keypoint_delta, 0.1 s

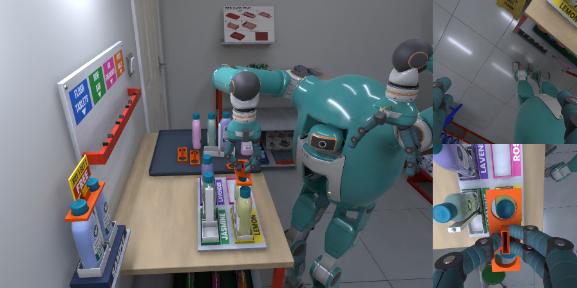R 75 447 697, 1 100 1, 100 -2 3, 3, tips 0 -10 144, 12 11 146, -12 10 146. L 403 361 614, 0 100 0, -58 0 81, 126, tips 0 75 145, 12 -74 147, -12 -74 147. Base. Camera 676, 0 47 88, 100 0 0

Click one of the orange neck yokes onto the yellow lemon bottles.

R505509495505499497496499498t500519490i500484493m500483492 L500500501 B500500500
